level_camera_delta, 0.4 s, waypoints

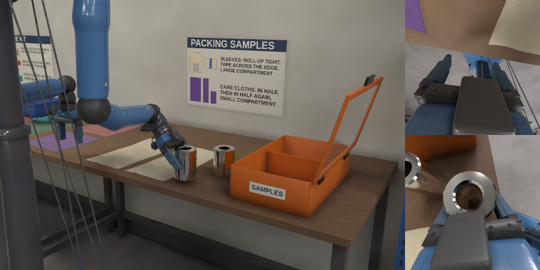R -60 487 1382, 58 71 -39, -55 0 -83, 83. L -542 467 1618, 0 100 0, 83 0 -55, 94. Base. Camera 560, 0 27 96, 100 0 0

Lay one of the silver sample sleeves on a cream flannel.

R498497501500500499490 L499500500500500500500 B528510500
